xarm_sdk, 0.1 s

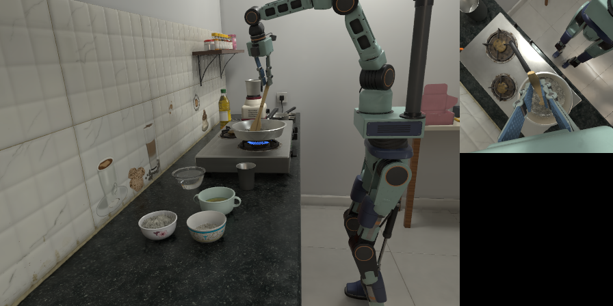R 496 10 378, -13 -25 -96, -89 46 0, 20. Base. Camera 333 1489 501, 22 -93 -29, -97 -21 -6
arm.set_servo_cartesian([496.0, 10.1, 377.5, -180.0, -16.6, -117.1])
arm.set_gripper_position(124)
base.move(0.0, 0.0, 0.0)

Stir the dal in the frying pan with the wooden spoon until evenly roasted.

arm.set_servo_cartesian([489.7, -3.1, 384.5, -178.5, -19.3, -119.5])
arm.set_gripper_position(0)
base.move(0.0, 0.1, 0.0)
